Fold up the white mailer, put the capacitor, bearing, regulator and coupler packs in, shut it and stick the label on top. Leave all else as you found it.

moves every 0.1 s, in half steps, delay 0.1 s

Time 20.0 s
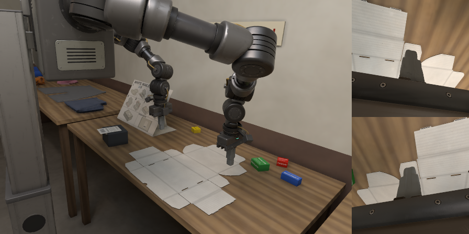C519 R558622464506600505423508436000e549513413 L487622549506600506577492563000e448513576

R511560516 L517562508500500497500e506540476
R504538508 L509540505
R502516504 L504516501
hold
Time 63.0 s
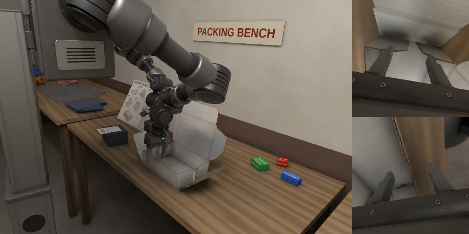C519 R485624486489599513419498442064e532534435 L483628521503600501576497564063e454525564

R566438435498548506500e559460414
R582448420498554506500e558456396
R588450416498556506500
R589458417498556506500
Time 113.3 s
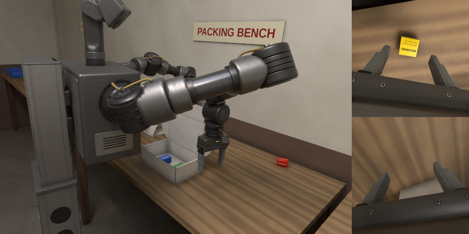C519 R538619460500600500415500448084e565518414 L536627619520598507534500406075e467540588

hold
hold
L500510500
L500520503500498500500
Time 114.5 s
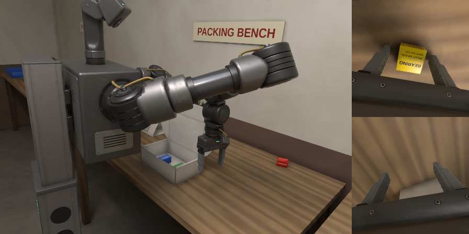C519 R538619460500600500415500448084e565518415 L537645620519598508537500407075e473556583

hold
hold
L500500500500500500465
hold
hold
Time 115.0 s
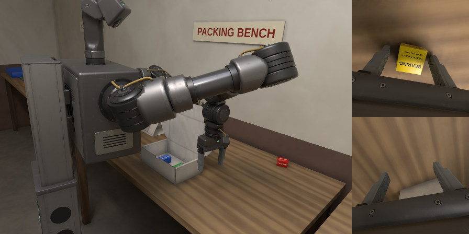C519 R538619460500600500415500448084e565518415 L537645620519598508537500407066e473557583

hold
hold
hold
L500492500
L498480499
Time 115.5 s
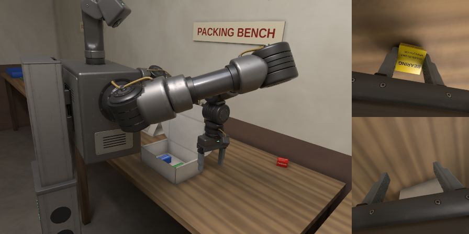C519 R538619460500600500415500448084e565518414 L537645620519598508537500407045e473557583

L497458498
L492434494500498500500
L479416478500490500500
L461412452499480502500
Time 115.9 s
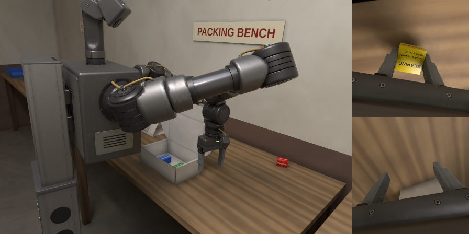C519 R538619460500600500415500448084e565518414 L536636619519598508538500408045e467546588

L442414427499470502500
L430418410500460500500e430432542
L425420401500456500500e440436529
R500500500 L423422397497454500500e455418508
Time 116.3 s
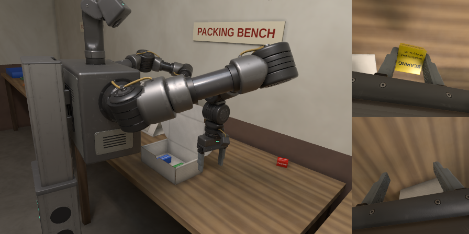C519 R538619460500600500415499448084e565518414 L525618604518598513559501419045e453532597

L423424397497454500500e473404489
L420424395499454502500e482396474
L420424395498454503500e489394461
L418424393498454503500e491392450
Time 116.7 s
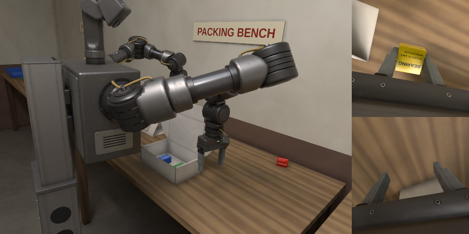C519 R538619460500600500415500448084e565518415 L509603583514597518581499441045e448512594

L420424395498452503500e491396443
L418424396498452503500e490408441
L423426397499452502500e487406432
L426434397499454502500e486408423
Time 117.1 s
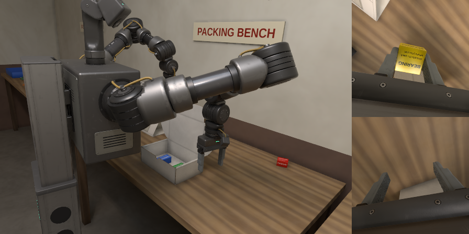C519 R538619460500600500415499448084e565518415 L493587562507598520595499470045e445491582

L436452397499454504500
L453476398499454504500
L478510402498452503500
L499546403499452502500
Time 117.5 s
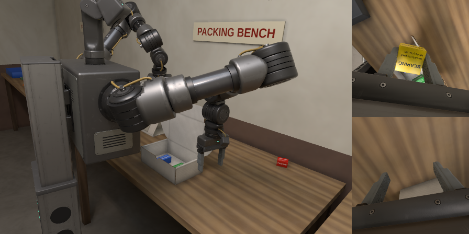C519 R538619460500600500415500448084e565518415 L482579542500598522600499501045e449481568

L519576403499454502500
L534598405499454502500
L541606405497454500500
L541612408498454499500
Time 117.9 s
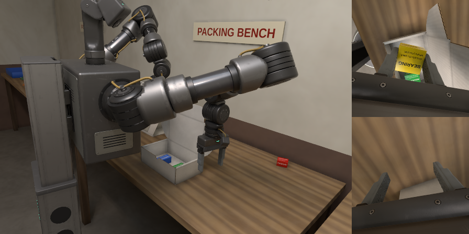C519 R538619460500600500415500448084e565518415 L486595523492598520594501534045e473494553

L539606414500456497500
L537602417500458497500
L530582432498466499500
L521556453498478499500
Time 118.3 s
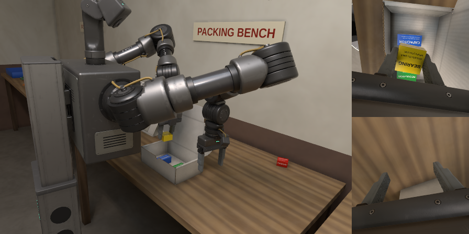C519 R538619460500600500415500448084e565518415 L494616505487598517580500560045e490513540

L511530476498488499500
L505512491
L501502498500498500500
hold
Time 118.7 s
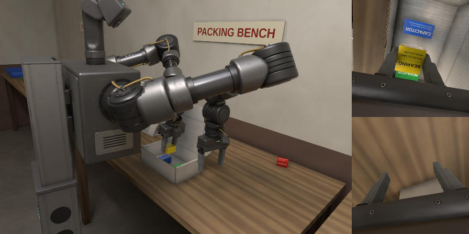C519 R538619460500600500415500448084e565518415 L496622501486598515575500566045e492517538

hold
L500508500
L499520502
L499540502
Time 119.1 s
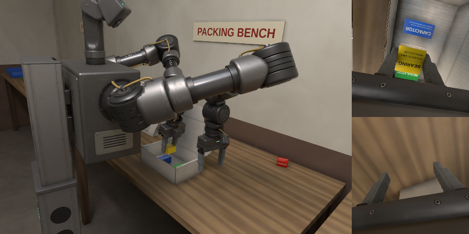C519 R538619460500600500415500448084e565518415 L497623501486598515575500567045e492518537

L499556502
L499574502e519578502
L499578502
L498564503
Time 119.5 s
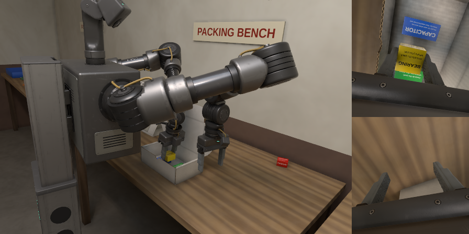C519 R538619460500600500415500448084e565518415 L496633501486598516575500567045e495528537

L499540502e506546499
L498522499e502538507
L500512500e500532510
hold
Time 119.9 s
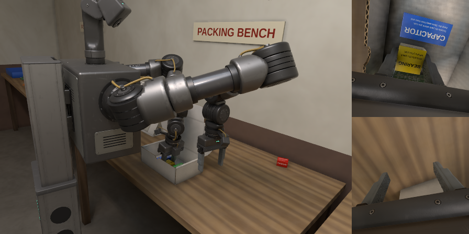C519 R538619460500600500415500448084e565518415 L496643501486598516575500567045e497539538

hold
hold
L498498499
hold
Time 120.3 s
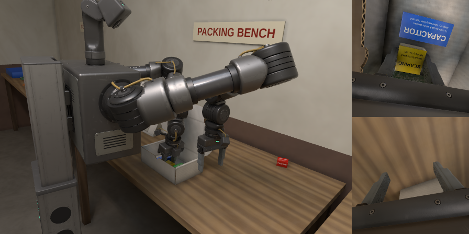C519 R538619460500600500415500448084e565518414 L496644501486598516575500567045e497541539

R500500500500500500494 L500500500500502500514
L500500500
hold
hold
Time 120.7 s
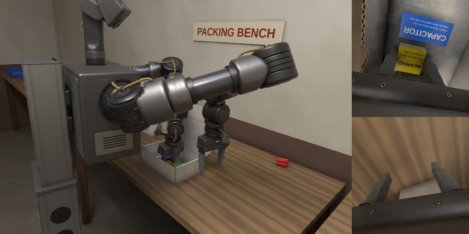C519 R538619460500600500415500448078e565518414 L496644501486598516575500566058e497541539

hold
hold
R506500505501502498500 L500494500
R519500512503506500500 L500482500
R543504526506516499500 L500460500
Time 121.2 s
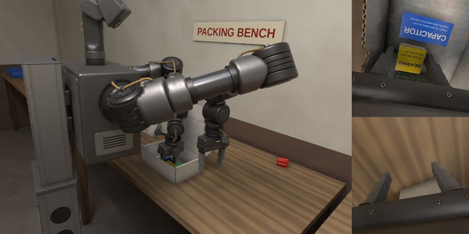C519 R539619460500600500414500449078e565518414 L496643501486598516575500566059e497540539

R571506545510526500500 L500434500
R597508560514534501500e509522485 L499412504
R614508571517542501500e508524496 L497398508500498500500
R621510576520544500500e508528506 L488398526498496499500e466408534
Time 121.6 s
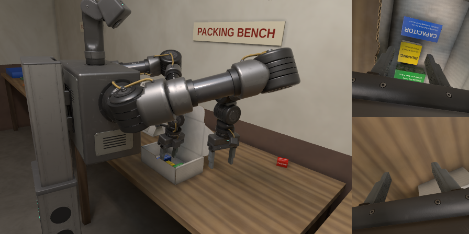C519 R552620468500600506407502463078e566522412 L496631501486598516575500566059e495531541

R622510577520544500500 L473402558497496498500e445394561
R622510577518544499500 L462404585494494495500e423396590
R624508578518546499500 L454404598494492495500
R626508580518546499500 L452406604492492494500
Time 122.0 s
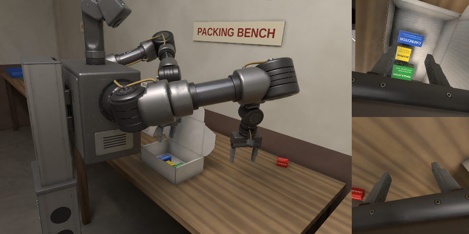C519 R577623483503598519400504494078e567528415 L492611511488598513573500568059e484511552

R628508579520546500500 L454406606493492492500
R622508574518544499500 L458416607495492494500
R613508567517540498500e488540577 L467432611494492495500
R591506555514532498500 L482458618494492495500e377492587
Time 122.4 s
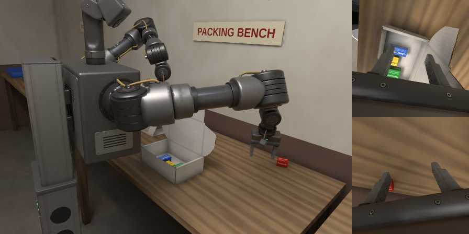C519 R602624499509595528403502525078e567537427 L483592532493599508569499572059e460497576

R561504539511522499500 L499486626494490495500e393500566
R533504523507514498500 L513508624494492495500e418514553
R515500509 L524520620495492494500e439530549
L522524598496494495500e462536539
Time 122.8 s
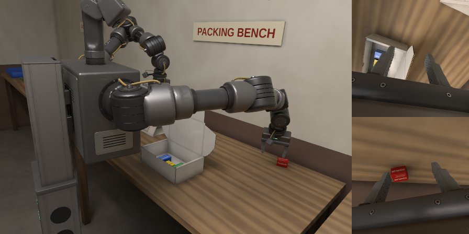C519 R616626507515593533409500542078e565543438 L481588557497600502565500576059e437497591

L516522573498496496500e478528526
L509514540
L505504516
hold
